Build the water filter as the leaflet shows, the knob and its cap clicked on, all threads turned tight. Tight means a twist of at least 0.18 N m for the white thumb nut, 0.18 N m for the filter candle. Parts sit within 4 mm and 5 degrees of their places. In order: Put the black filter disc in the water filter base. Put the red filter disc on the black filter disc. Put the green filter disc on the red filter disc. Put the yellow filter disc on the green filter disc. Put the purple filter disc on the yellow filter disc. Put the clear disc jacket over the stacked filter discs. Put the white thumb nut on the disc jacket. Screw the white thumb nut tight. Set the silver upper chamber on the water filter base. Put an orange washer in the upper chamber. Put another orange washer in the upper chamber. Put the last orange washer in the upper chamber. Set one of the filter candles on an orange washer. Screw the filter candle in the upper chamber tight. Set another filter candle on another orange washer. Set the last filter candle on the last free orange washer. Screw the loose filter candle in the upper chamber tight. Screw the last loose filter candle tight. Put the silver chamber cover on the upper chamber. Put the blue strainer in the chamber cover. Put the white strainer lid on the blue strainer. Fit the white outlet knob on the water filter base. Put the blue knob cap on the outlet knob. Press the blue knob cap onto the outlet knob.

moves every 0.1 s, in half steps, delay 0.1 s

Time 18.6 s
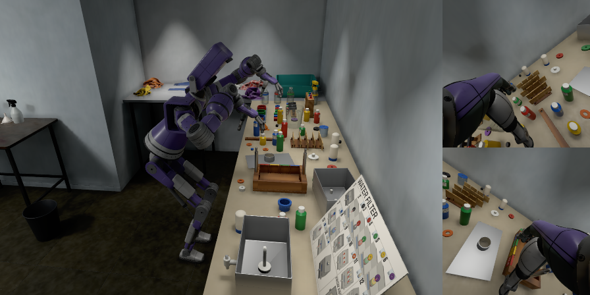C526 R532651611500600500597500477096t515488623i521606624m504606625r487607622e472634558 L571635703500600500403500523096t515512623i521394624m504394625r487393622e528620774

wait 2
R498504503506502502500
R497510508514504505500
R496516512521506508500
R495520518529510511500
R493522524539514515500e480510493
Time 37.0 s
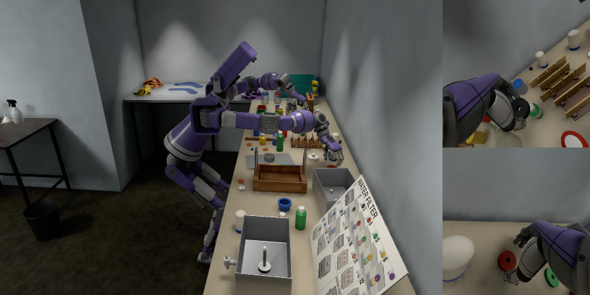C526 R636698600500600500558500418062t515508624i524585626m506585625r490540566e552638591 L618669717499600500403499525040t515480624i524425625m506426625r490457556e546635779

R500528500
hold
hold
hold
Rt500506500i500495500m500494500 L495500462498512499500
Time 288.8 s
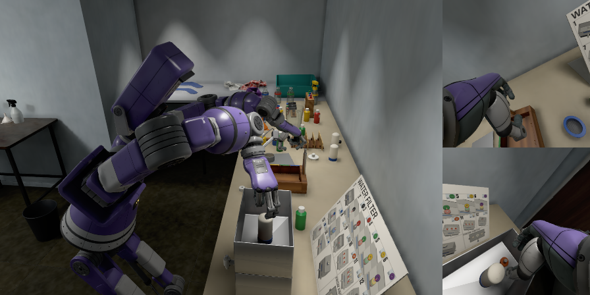C526 R524629419500600500535500406045t515517624i524577626m506577626r490540566e464568386 L569649544500600500400500493023t517480606i517427608m506456574r490460566e483609584

R498486479500434500500e459542425
R497486481500436500500e460550428 L500498500501500498500
R495484479500436500500e457552433
R498484479500436500500e453552438
R498486479500436500500e455548449
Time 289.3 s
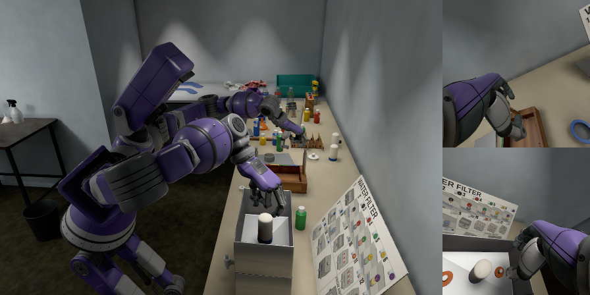C526 R523625414500600500582500443045t515517624i524577626m506577626r490540566e453580368 L571649545500600500400500491023t517480606i517427608m506456574r490460566e483609583

R497486481500438500500e457544457
R497488483500446500500e461532468
R498492486500456500500e469522478
R499492492500470500500
R501496496500486500500
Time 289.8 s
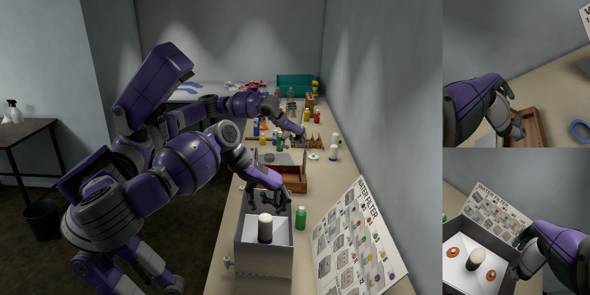C526 R522622409500600500599500489045t515517624i524577626m506577626r490540566e444588360 L571649545500600500400500491023t517480606i517427608m506456574r490460566e483610583

hold
hold
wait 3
R499502502
hold
hold
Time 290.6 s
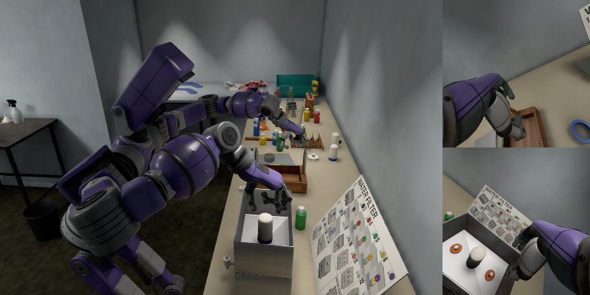C526 R522621409500600500600500492045t515517624i524577626m506577626r490540566e443588360 L571649545500600500400500491023t517480606i517427608m506456574r490460566e483610583

hold
Li500499501
Lt501503506i500494508m500500508
Lt501513515i502483516m499493528
Lt500524517i502473515m499467546
Lt499528511i505476508m500443542
Li506486501m501450523
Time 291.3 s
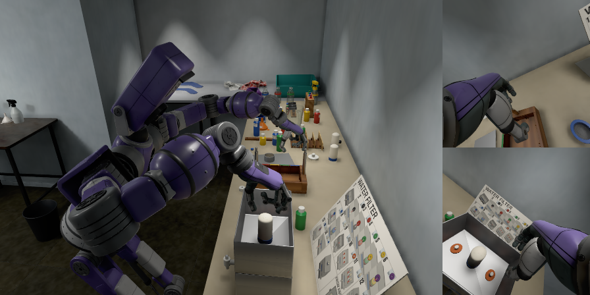C526 R522621409500600500600500492045t515517624i524577626m506577626r490540566e443588360 L571649545500600500400500491073t517502624i519399625m505429620r490460566e483610583

Lt498509499i505495499m501466505
Lt498504499m501486500
hold
Lm500497500
B500501500
B500504499
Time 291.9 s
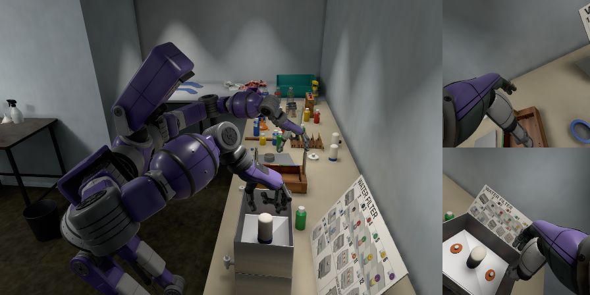C526 R522621409500600500600500492045t515517624i524577626m506577626r490540566e444588360 L571649545500600500400500491096t515512623i524394624m506394626r490460566e483609584

B500506498
B500509497
B500511497
B500513497
B501516496
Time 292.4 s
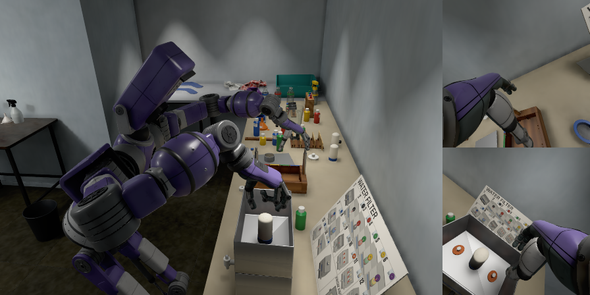C526 R522621413500600500600500491045t515517624i524577626m506577626r490540566e443588365 L572649548500600500400500492096t515512623i524394624m506394625r490460566e485609588

B501518495
B500521494
B500522494
B500524493
B501526493
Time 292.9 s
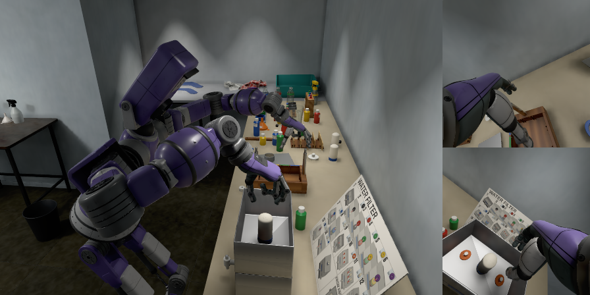C526 R523621421500600500599500489045t515517624i524577626m506577626r490540566e443588375 L575649555500600500400500494096t515512623i524394624m506394625r490460566e489609597

R502500501 B501528492
B501530492
B501532491
B501533491
B500534490
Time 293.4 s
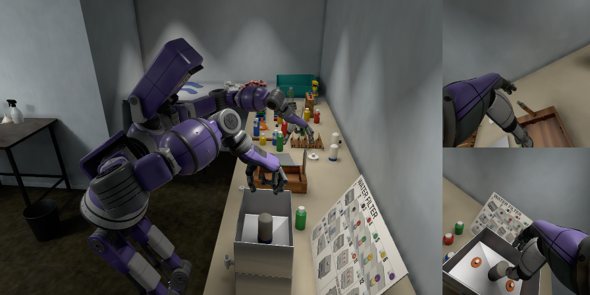C526 R524621433500600500599500486045t515517624i524577626m506577626r490540566e443588390 L581649566500600500400500497096t515512623i524394624m506394625r490460566e497609611

B500535490
B501536490
B501537490
B501539489
B501540489
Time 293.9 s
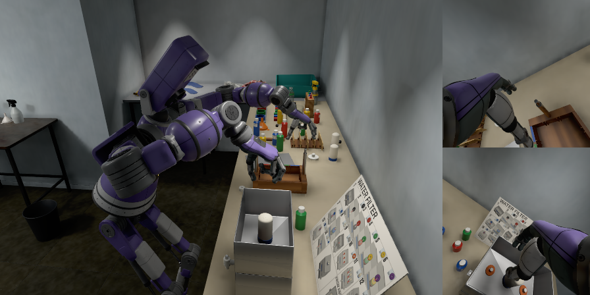C526 R526621448500600500598500482045t515517624i524577626m506577626r490540566e443588408 L588649578500600500400500501096t515512623i524394624m506394625r490460566e506609627

B501540489
B501540489
B501541489
B501540489
B501540489
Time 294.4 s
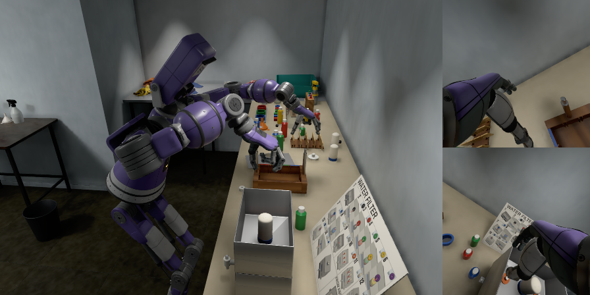C526 R530621465500600500598500478045t515517624i524577626m506577626r490540566e445588428 L596649592500600500400500505096t515512623i524394624m506394625r490460566e516609644

B501540488
B501541488
B501540489
B501539490
B501538490
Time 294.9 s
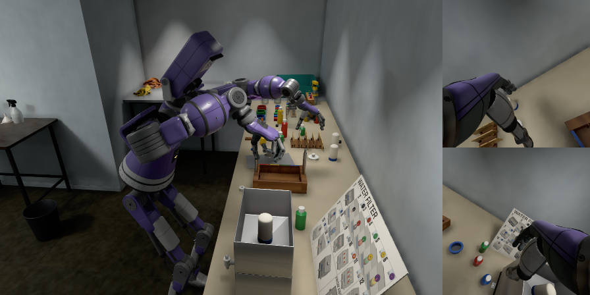C526 R533621481500600500597500474045t515517624i524577626m506577626r490540566e447588448 L605649605500600500400500509096t515512623i524394624m506394625r490460566e527609660

B501536490
B501536490
B501535490
B500533490
B500532491
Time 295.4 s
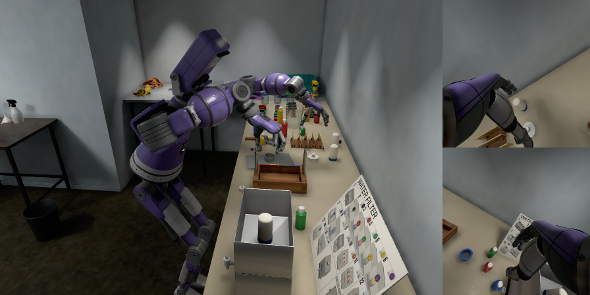C526 R537621495500600500596500471045t515517624i524577626m506577626r490540566e450588465 L614649617500600500401500513096t515512623i524394624m506394625r490460566e538609675

B501530492
B501528492
B501527492
B500525493
B500523494
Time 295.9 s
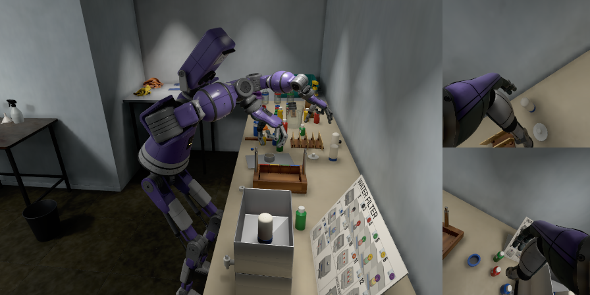C526 R541621506500600500595500468045t515517624i524577626m506577626r490540566e452588479 L621649626500600500401500516096t515512623i524394624m506394625r490460566e546609686

B500520495
B501518495
B501516495
B500514496
B500511497
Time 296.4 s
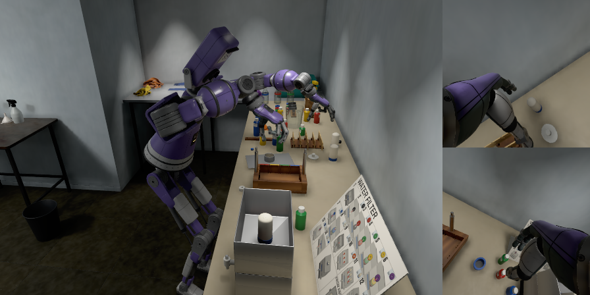C526 R543621514500600500594500466045t515517624i524577626m506577626r490540566e454588488 L626649631500600500402500518096t515512623i524394624m506394625r490460566e552609692

B500509498
B500507498
B500504499
hold
hold
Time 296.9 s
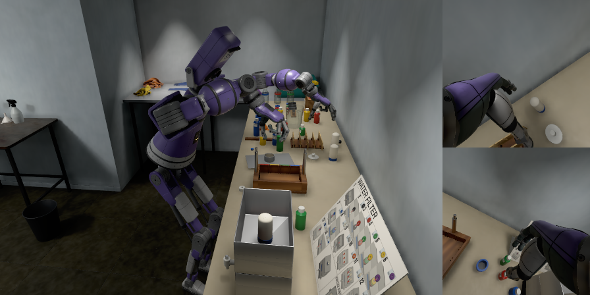C526 R544621517500600500594500465045t515517624i524577626m506577626r490540566e455588490 L628649634500600500402500519096t515512623i524394624m506394625r490460566e554610695

hold
hold
hold
L511512495500504500500t500495501i500509501m500505500
L522526489500510500500t500490502i500515502m500511500
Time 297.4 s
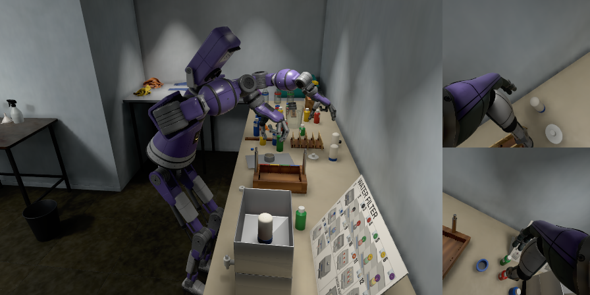C526 R544621517500600500594500465045t515517624i524577626m506577626r490540566e455588490 L628649634500600500402500519096t515512623i524394624m506394625r490460566e554610694

L531536483500512500500t500489501i500515501m500512500
L538542480500514500500t500487500i500512500m500512500
L542546478500518500500t500490500i500509500m500512500
L545550478500518500500t500490500i500504500m500511500
L545550478500518497500t500494500i500503500m500505500
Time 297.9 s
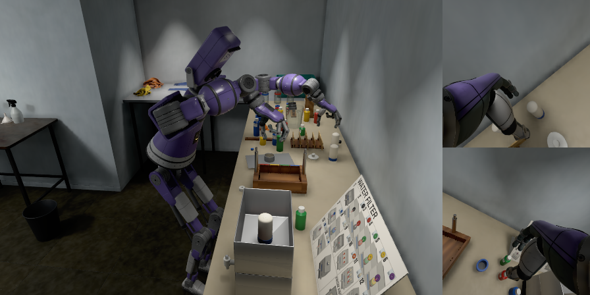C526 R544621517500600500594500465045t515517624i524577626m506577626r490540566e455588490 L637660629499600500405499532067t515495624i524415626m506412625r490460566e559614685

L541550480500516497500m500503500
L529548486498512499500t500498500i500503500m500502500
L516546491500506500500i500501500m500501500
L507538497t500497500i500502500m500502500
L501528498t501500500i500499500m501500500
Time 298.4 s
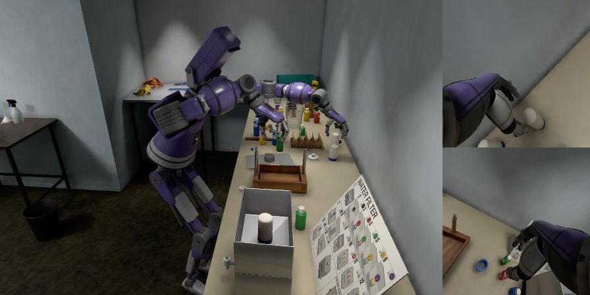C526 R544621516500600500594500465045t515517624i524577626m506577626r490540566e455588490 L645673625499600500409499542058t515490625i524417625m506417625r490460566e562620677

L500516500
Lt500501500i500499500m500499500
hold
hold
L499524502e500504500
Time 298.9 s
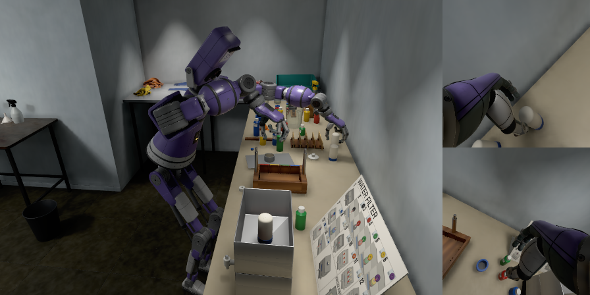C526 R544621516500600500594500465045t515517624i524577626m506577626r490540566e455588490 L645676625500600500409500542058t515490625i524417625m506417625r490460566e562621677

L499550502498502499500e500514497
L500558500
L500548500
L500530500
hold
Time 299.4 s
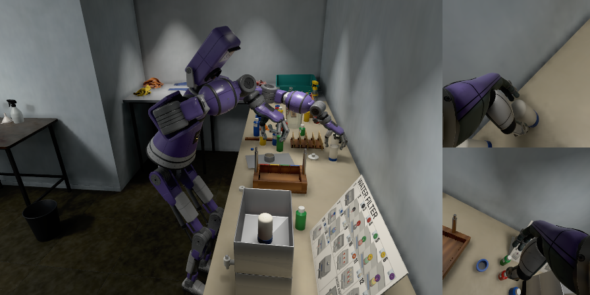C526 R544621516500600500594500465045t515517624i524577626m506577626r490540566e455588490 L645688625500600500410500543058t515490625i524417625m506417625r490460566e562625675

hold
hold
Lt500495500i500505500m500506500
Lt500489500i500511500m500511500
Lt500488500i500512500m500512500
Lt500489500i500511500m500507500
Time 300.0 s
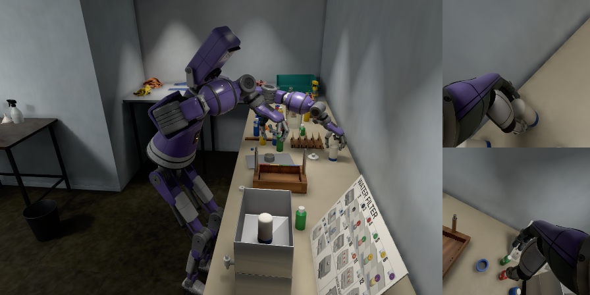C526 R544621516500600500594500465045t515517624i524577626m506577626r490540566e455588490 L645687625500600499410500543040t515481625i524426626m506426626r490460566e562625675

Lt500497500i500506500m500506500
Lt500496499i499503499m500503499
Lt501486496i499507498m500507497r500500498
Lt502475493i498510497m500510496r500500497
L498482499t502474493i499512497m500511496
